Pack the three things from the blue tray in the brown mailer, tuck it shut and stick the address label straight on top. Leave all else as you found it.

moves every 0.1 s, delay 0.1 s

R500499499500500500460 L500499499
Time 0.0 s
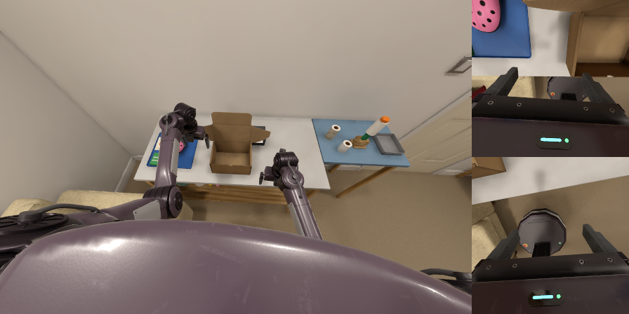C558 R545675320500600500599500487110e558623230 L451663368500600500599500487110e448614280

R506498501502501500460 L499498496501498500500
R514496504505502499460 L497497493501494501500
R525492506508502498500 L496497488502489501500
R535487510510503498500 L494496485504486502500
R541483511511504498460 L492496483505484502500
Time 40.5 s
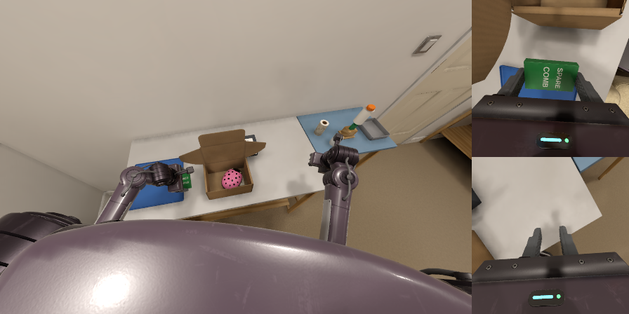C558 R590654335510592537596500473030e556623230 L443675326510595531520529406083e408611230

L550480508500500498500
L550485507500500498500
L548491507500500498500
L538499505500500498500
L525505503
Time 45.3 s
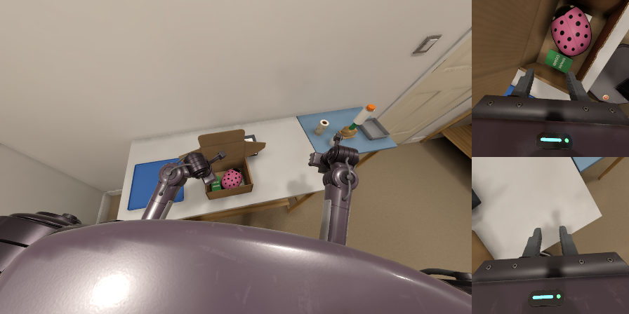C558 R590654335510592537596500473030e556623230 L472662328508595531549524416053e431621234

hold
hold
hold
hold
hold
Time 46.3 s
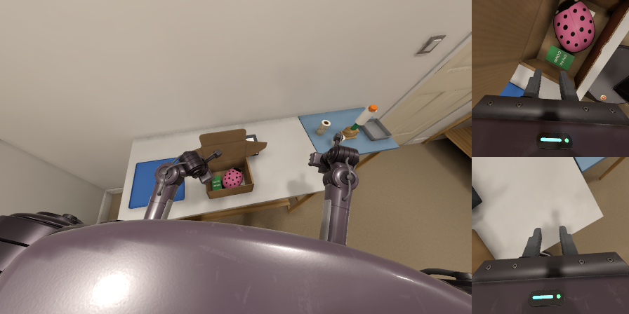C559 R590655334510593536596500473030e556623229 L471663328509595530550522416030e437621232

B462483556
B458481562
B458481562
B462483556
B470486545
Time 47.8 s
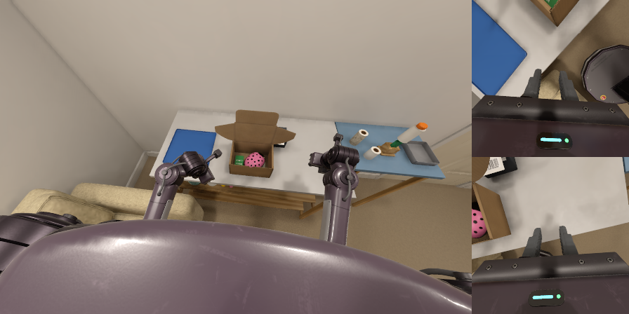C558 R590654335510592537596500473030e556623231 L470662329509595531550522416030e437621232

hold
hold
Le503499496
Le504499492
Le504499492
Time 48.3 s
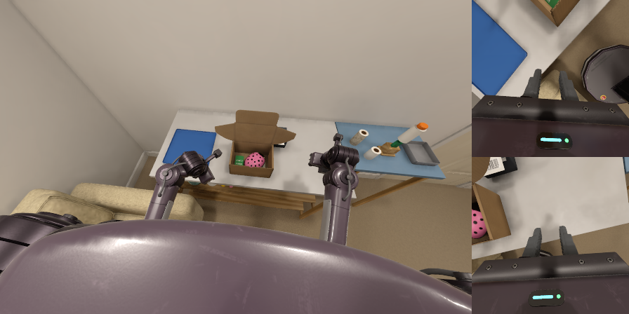C558 R590654334510592537596500473030e556623230 L470662329509595530550522416030e438621231

hold
Le502499494
hold
Le502499495
hold
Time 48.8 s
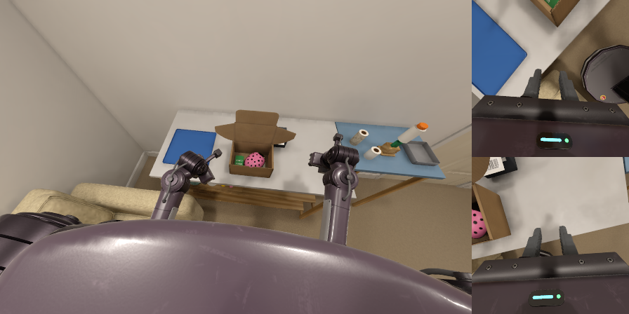C558 R590654335510592537596500473030e556623230 L470662329509595530550522416030e440621227

hold
Le503500500
hold
hold
Re497500504
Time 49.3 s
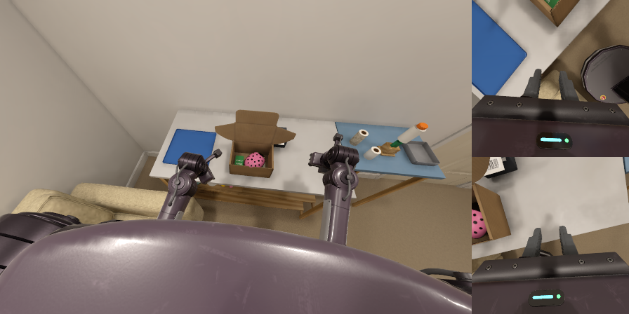C558 R590654335510592537596500473030e556623230 L470662329510595530550522416030e441620225

hold
Re498500506
hold
Re498500509
hold
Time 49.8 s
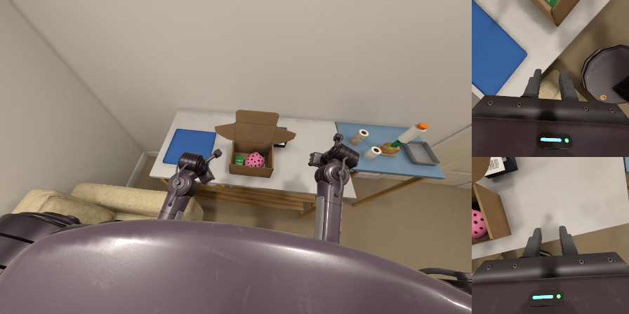C558 R590654334510592537596500473030e554623232 L470662329509595530550522416030e441620225

Re498499511
Re497498513
R499499500500499500500e496498513 L499499501500501500500
R499498502500496500500e497499511 L499495510500503502500
R497497505500493500500e498499510 L500491521500507503500
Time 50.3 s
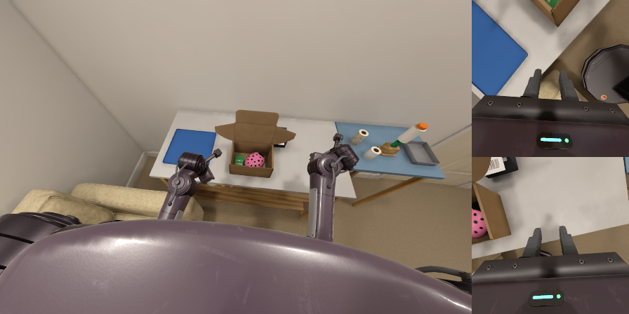C558 R590654335510592537597500474030e552622237 L470662330509595530549522416030e441620226

R496496510499488500500e497498512 L501488534499512503500
R496494513499484500500 L501485544498515502500
R495494514500483500500 L501484549497516501500
R494494514500483500500 L502484549497517500500
R494493514500482500500 L503481548496517498500
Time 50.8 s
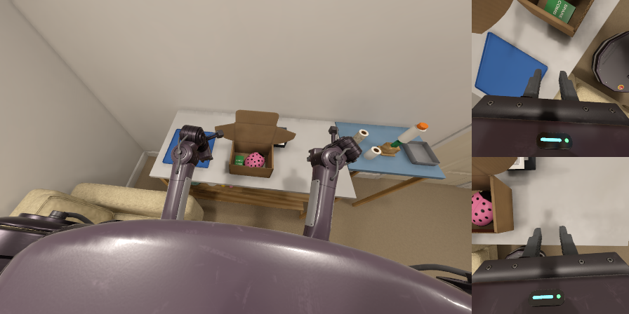C558 R587652341500593538600500500030e550621244 L471655352513596524526520406030e453623247

R495493513500482500500 L504479546494516497500
R494493513500482500500 L505478545492515497500
R494493513500482500500 L506477545492514498500
R494494514500482500500 L506478545493512498500
R494494514500482500500 L505484541493510498500
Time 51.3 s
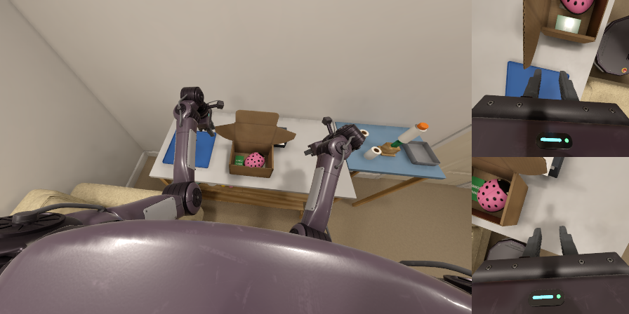C558 R584649349487593535594500534030e549618253 L474644377522597505497506400030e462610282

R495493513500482500500 L505496527495507499500
R495493513501483500500 L504507512498504499500
R495494513501483500500 L503507502
R495494513500482500500
R495493513500482500500
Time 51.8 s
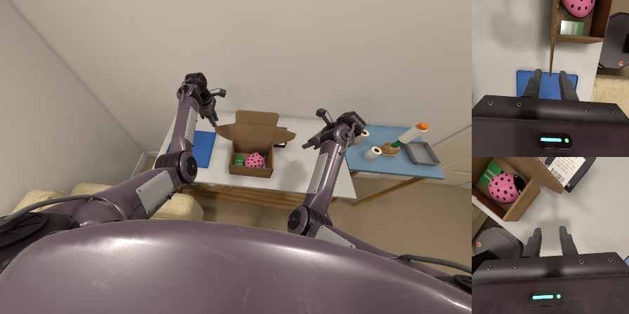C558 R581646357476593528577500564030e550614263 L476644388525597496488499401030e460596299

R496494514501482500500
R495494514501482500500 L499500499
R495494514500483500500 L499500499
R495493514500483500500
R496493514501482500500
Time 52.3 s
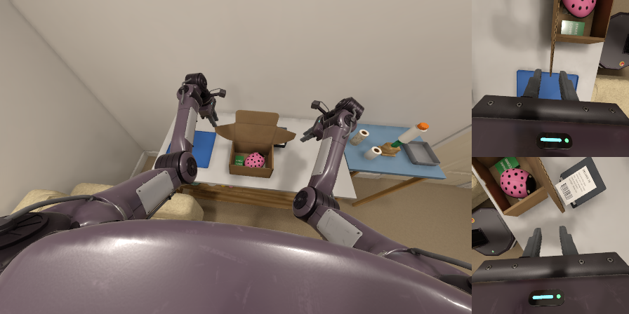C558 R579643365468593519551501586030e554607275 L476644388524597497488500401030e460597299

R496494514501482500500
R496495514500483500500
R494497514500483500500
R494500512500485500500
R493506508501490500500
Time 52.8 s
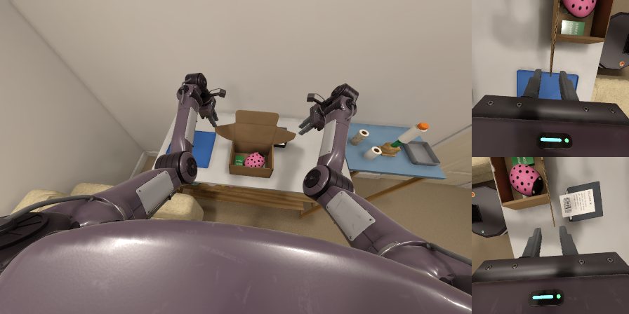C558 R576641374463593507519501598030e560596285 L476644388524597497488500401030e460597299

R493510504501494500500
R495507500
hold
hold
hold
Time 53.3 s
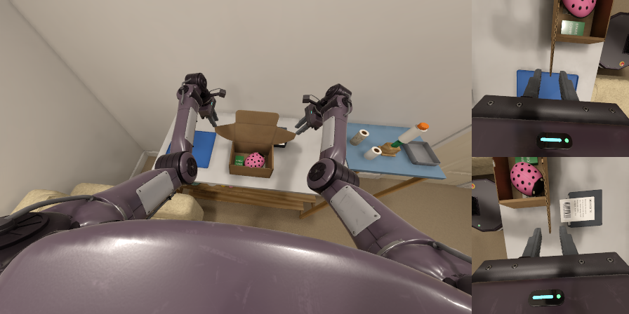C558 R574645376463593504512500599030e562592288 L476644388524597497488500401030e460597298

hold
R499498497
hold
hold
R498500498500500500492 L500500498500500500492
R496506498 L502506498
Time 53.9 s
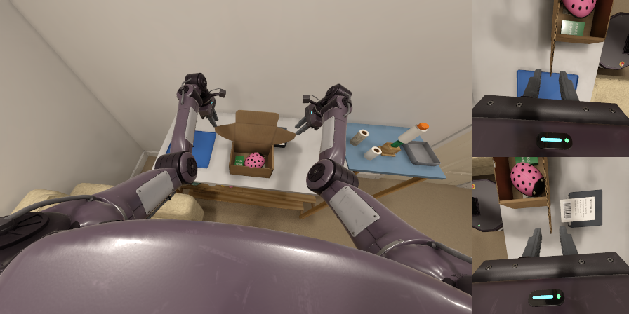C558 R574644376463593504512500599030e561593288 L476644388524597497488500401030e460597298

R494512498 L503513498
R493517499 L504518497
R492518499500500500492 L504519497501500500492
R493515498 L504516498
R495510498501500499494 L503511498500500500494
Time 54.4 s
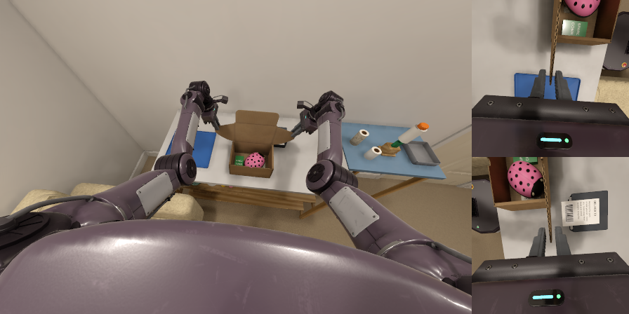C558 R571652376462593504512500599015e561593288 L478653387524597497488500401016e459597298

R497505498 L501504498e501496504
R498500498500500500500 L500500498e502497503
Le500496503
R500498498500500500496 L500499498500500500497
hold
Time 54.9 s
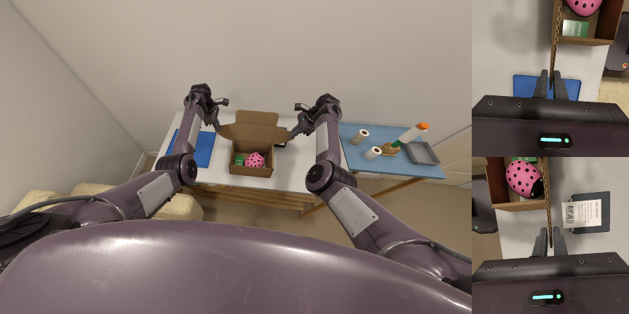C558 R570655376463593504512500599003e561594287 L479655387524597497488500401003e459598298

R500499498500500500497 L500499498500500500497
hold
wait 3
R500499497
L500499497
hold
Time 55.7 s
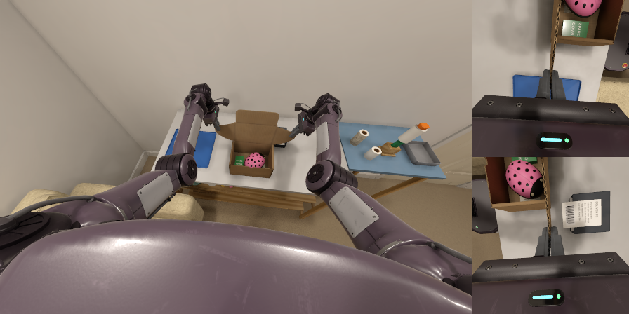C558 R570655376463593504512500599002e561593288 L479655387524597497488500401002e460598298

hold
hold
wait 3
Le495494507
hold
hold
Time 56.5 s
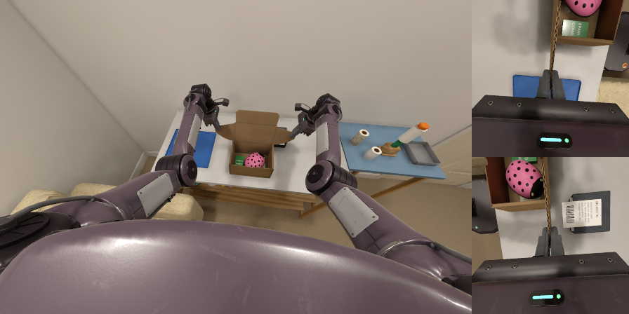C558 R570655376463593504512500599002e561594287 L479655387524597497488500401002e459598298

Re511494503
Re515493503
Re515492504
Re515490505
Re517487506
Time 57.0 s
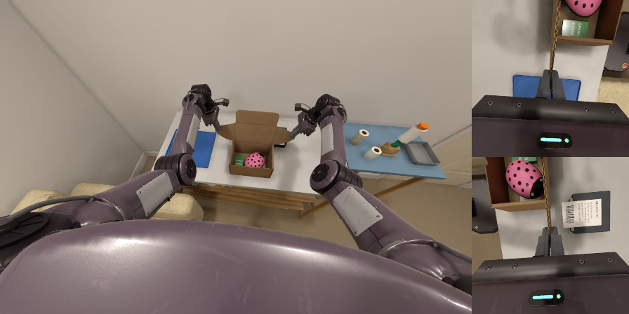C558 R570655376463593504512500599002e564593288 L479655387524597497488500401002e459598298

R500499498e518485507
Re519483507
R500499497500501500500e519482507
R499499495500504500500e510493502 L500499497500497500500
R499499492500508500500e499508495 L499499493500493500500
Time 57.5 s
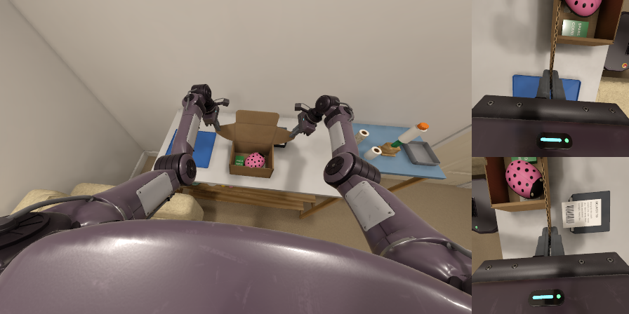C558 R570655376463593504512500599002e572587290 L479655387524597497488500401002e459598298

R497499489500512500500 L499499489500488500500
R496499486500516500500 L499499486500484500500
R495499484500518500500 L500499485500482500500
R494499485500518500500 L501499485500482500500
R493499486500518500500 L502499486500482500500
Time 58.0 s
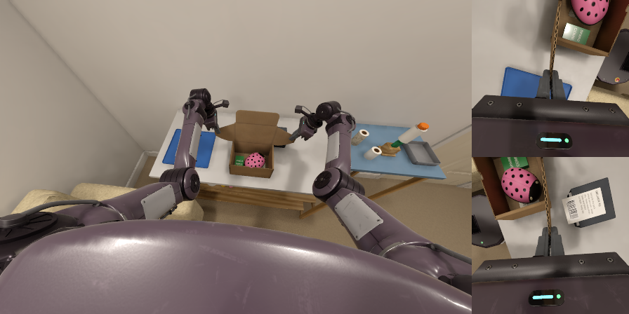C558 R569655371465593513535500594002e565599283 L479655382524597503512500401002e461605289

R493499487500518500500 L503499487500482500500
R492499488500518500500 L504499487500482500500
R491499489500517500500 L505499487499482500500
R491499489499517500500 L506499488499482500500
R490499490500517500500 L507500488500482500500
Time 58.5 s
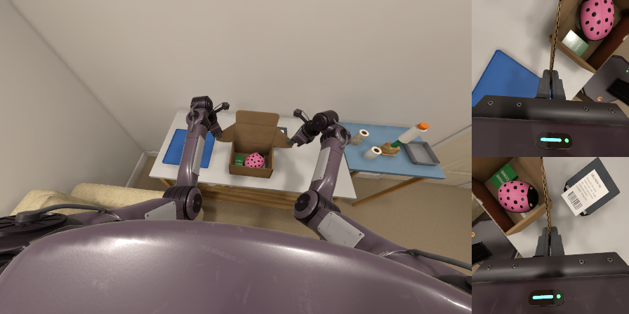C558 R565655365471593525565500576002e554609271 L481655375522597511545500411002e462612279

R489500491500518500500 L507500488500483500500
R489500491500517500500 L508499489500483500500
R489499492500517500500 L509499490500483500500
R489499492500517500500 L509499490500483500500
R488500493500517500500 L510499491500483500500
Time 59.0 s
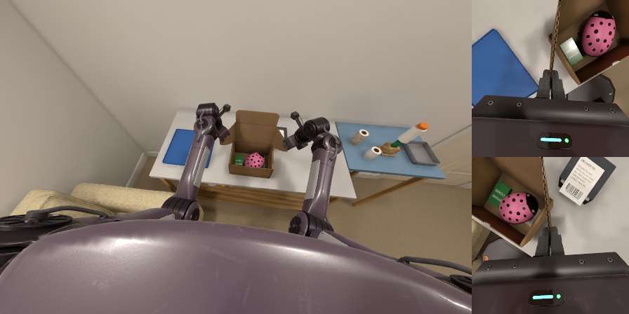C558 R560655361481593533587500550002e551616259 L485655370516597518572501431002e461616272

R488500494500517500500 L510499492500483500500
R487500495500517500500 L510499492500483499500
R487500496500517500500 L511500493500483499500
R487500496501516500500 L511500493501483499500
R487501496503516500500 L511501493503483499500
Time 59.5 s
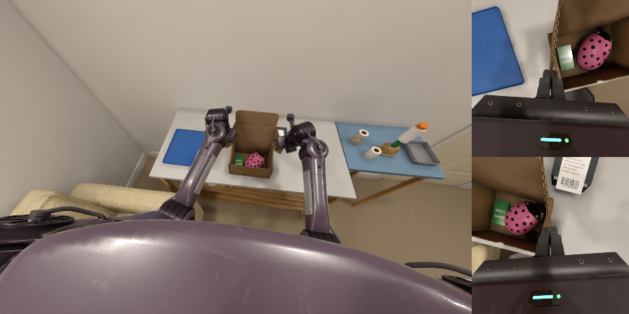C558 R554655359494593537598500517002e556620250 L491655366510597523591500459002e457617270

R487503495506516500500 L511503492505484498500
R488505493508515500500 L510505491508485498500
R490508491511512500500 L508508489511488497500
R492511491514508500500 L506511489513491497500
R494514490516505499500 L503513489515495497500
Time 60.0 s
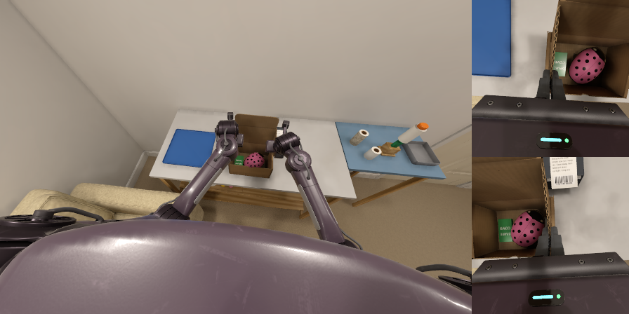C558 R547657356506587549599500488002e571620243 L496658362504593537599500488002e453620265

R495515490517502499500 L501515489516498497500
R497517490517500498500 L499516490517499498500
R498518491517499498500 L498516491517501498500
R499518493516498497500 L497517494517503499500
R500518494515497496500 L496516495516503500500
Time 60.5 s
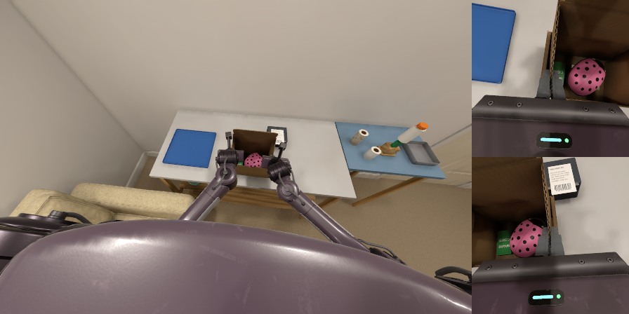C558 R545666352511566574599502484002e588616238 L497666358506576565600498493002e448623246

R501515495512497496500 L497513496513503501500
R501511496509497497500 L498509497509503501500
R500507498 L499505498505501500500
R498503499501499499500 L499502499501500500500
hold
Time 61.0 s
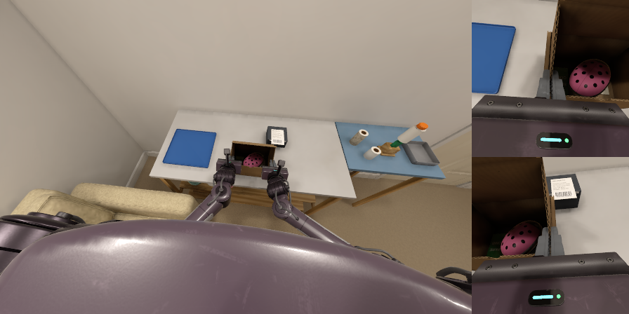C558 R547672350510548587599500489002e589616235 L496673356510560580599500488002e443623239

R498501499499500500500
L500499500499500500514
hold
hold
hold
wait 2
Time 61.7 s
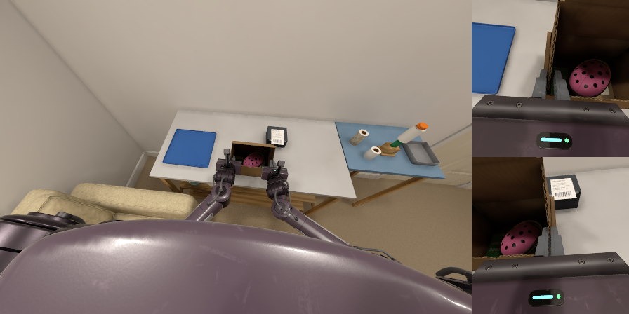C558 R547672350511548587599499488002e588616235 L496673356510560580599500487016e443623239

L499499497
L498493491
L497487483500500500540
L495480476502502500540
L494474474504504500540
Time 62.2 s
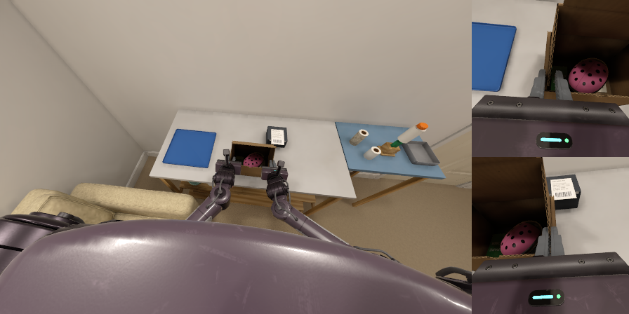C558 R547672350511548587599499488002e588616235 L495670353510560579599500487016e442622236

L493472484506509500540
L493474496509513499530
L495475502510515499500
L497475504509516500500
L500474503507517500500
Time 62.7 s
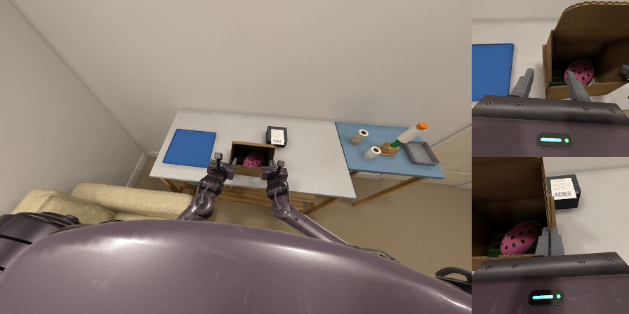C558 R547673350511548587599499488002e588616236 L492656347525550583595502469063e426619229

L502472501507517501500
L505470500506517502500
L509469500505518502500
L513469502504518503500
L516469504504518503500
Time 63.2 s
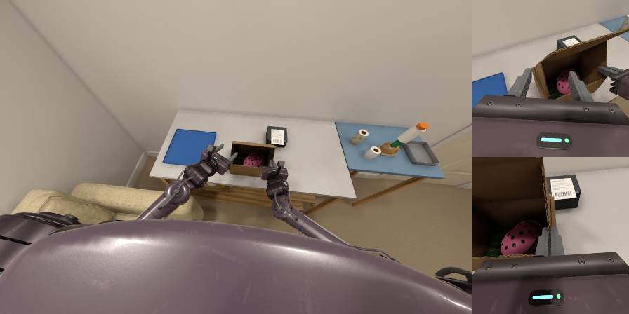C558 R547673350511548587599499488002e588616236 L495641348550541576580510441063e410613236

L520471508503518503500
L523475512503518503500
L524481515503518503500
L524486516502518504500
L521491516500517505500
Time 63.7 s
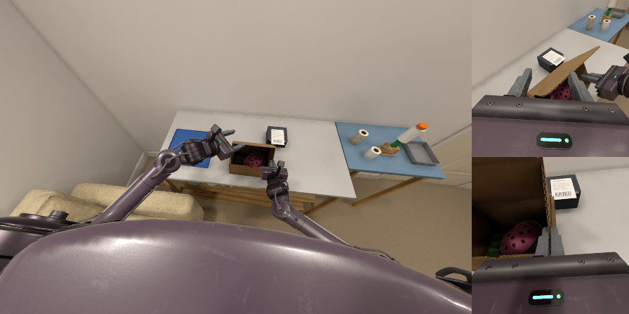C558 R547673350511548587599499488002e588616235 L506627353571540558556519419063e407611256

L517495514499517506500
L514499512499517507500
L512501511499517507500
L510503509498517508500
L508504508498517508500
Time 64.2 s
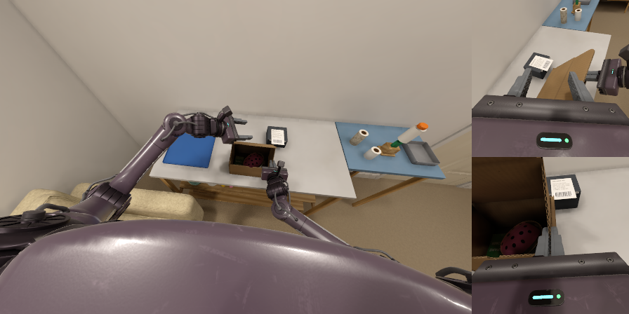C558 R547672349511548587599499488002e588616235 L515625361581550533524523406063e414605281

L507506507498516508500
L506507504498515508500
L503509498498513507500
L501512492499510506500
L499515486500505503500
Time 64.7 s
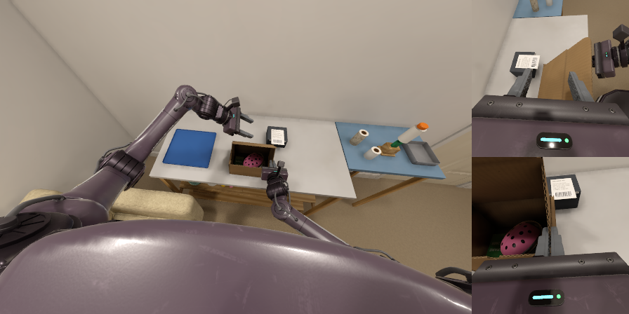C558 R547672349511548587599499488002e588616235 L518629364578562507493520402063e423595298

L498516481501501501500
L497519480502500500500
L497520482502500500500
L498524487502500500500
L499528492502500500500
